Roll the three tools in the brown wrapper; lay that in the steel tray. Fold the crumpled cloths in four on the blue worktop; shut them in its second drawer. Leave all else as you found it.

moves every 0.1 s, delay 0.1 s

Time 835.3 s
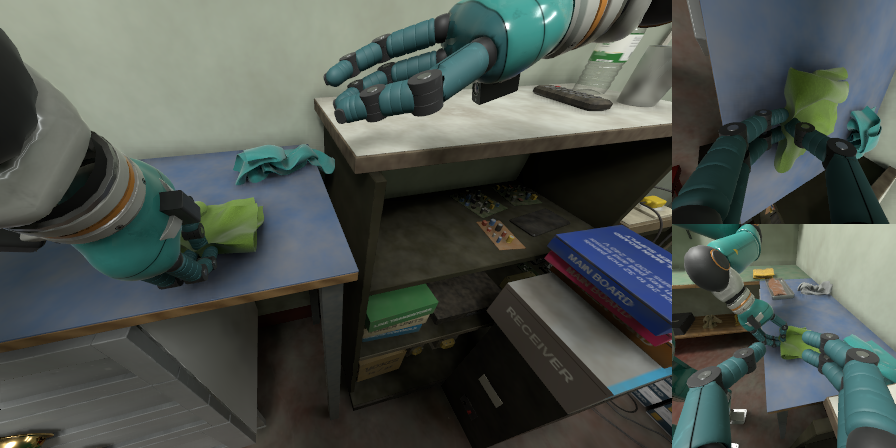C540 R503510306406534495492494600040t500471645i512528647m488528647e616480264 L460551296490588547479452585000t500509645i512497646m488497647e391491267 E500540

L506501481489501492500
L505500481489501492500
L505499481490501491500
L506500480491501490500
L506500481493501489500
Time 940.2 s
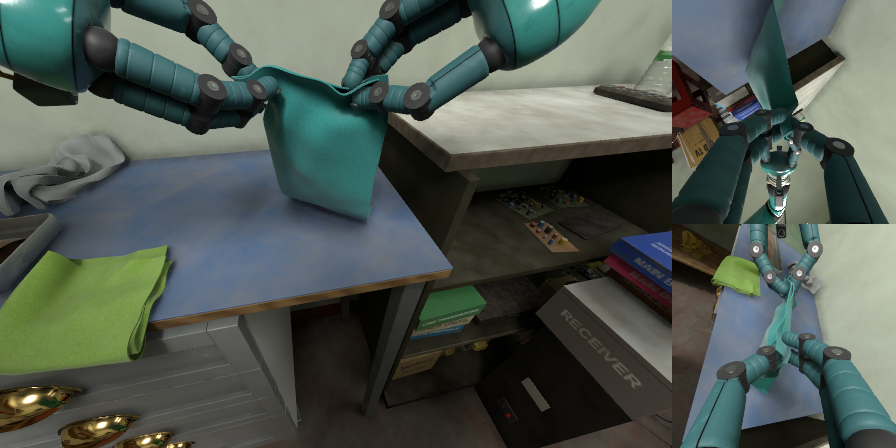C540 R508510310419554523483442580000t500494646i512506647m488507648e618445276 L484511305572548550483442580000t500508646i512496647m488496648e386444244 E489540

R498484512493501497500 L495484511493500498500
R498482514492501496500e458444498 L496482512492499498500
R498478517491501495500e454446494 L495479514490500498500
R494479515491501495500e459459494 L491479513491500499500
R487483509493501496500e465474497 L484483508493500499500
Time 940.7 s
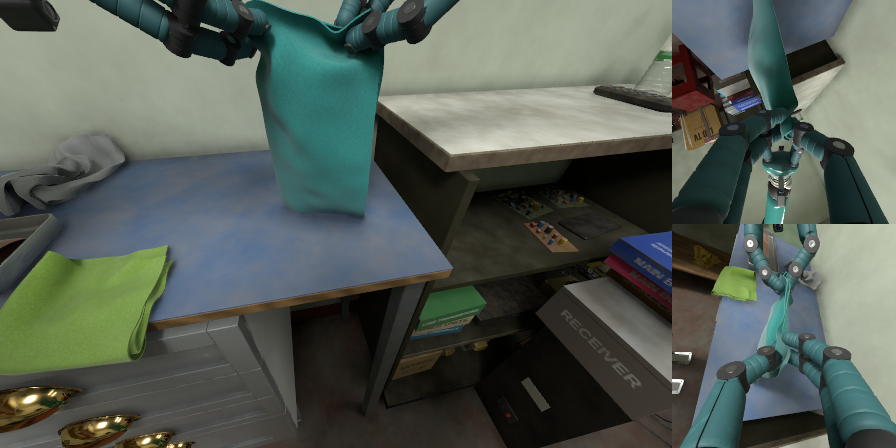C540 R505499318423562514482457588000t500494646i512506647m488507648e594413275 L481500312574553541482457589000t500508646i512496647m488496648e390433243 E489540

R482486505494501497500e470482499 L478485504494500499500
R480487504495501498500e473487500 L476487502495499499500
R479488504495500498500e473489500 L476487502495499499500
R480487504495500498500e475489498 L477486502495500499500
R479491501496500498500e479495501 L476490501496500499500
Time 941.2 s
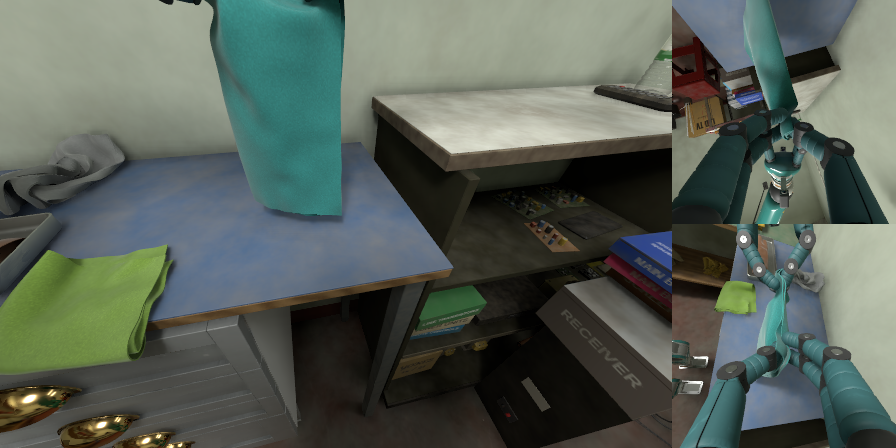C540 R494490320426566508481467592000t500494646i512506647m488507648e579404274 L471491313575555535481467592000t500508646i512496647m488496648e387428236 E489540

R478499498e486500504 L474499498
R477501496e488503505 L473501497
R478504495 L473503496
R478503495 L474502495
R478505495 L473505495
